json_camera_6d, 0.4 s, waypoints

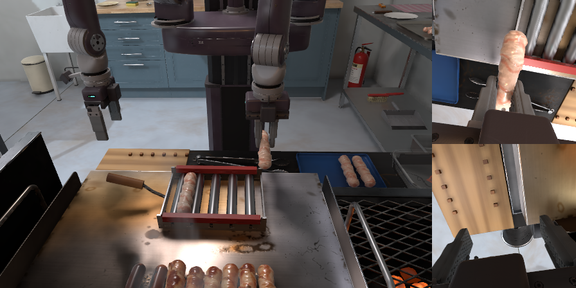R -286 -50 821, 3 83 55, -7 56 -83, 94. L 120 -8 748, 5 83 56, -100 1 7, 22. Base. Camera 625, -3 -83 -55
{"right": {"position": [-0.286, -0.050, 0.821], "rotation": [0.997, 0.010, -0.077, -0.070, 0.555, -0.829], "gripper": 0.094}, "left": {"position": [0.120, -0.008, 0.748], "rotation": [-0.059, 0.562, -0.825, -0.997, 0.005, 0.075], "gripper": 0.022}, "base": [0.000, 0.000, 0.000]}

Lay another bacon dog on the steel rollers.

{"right": {"position": [-0.286, -0.049, 0.821], "rotation": [0.997, 0.010, -0.077, -0.069, 0.556, -0.828], "gripper": 0.094}, "left": {"position": [-0.030, 0.048, 0.692], "rotation": [-0.060, 0.560, -0.826, -0.998, -0.003, 0.070], "gripper": 0.022}, "base": [0.000, 0.000, 0.000]}
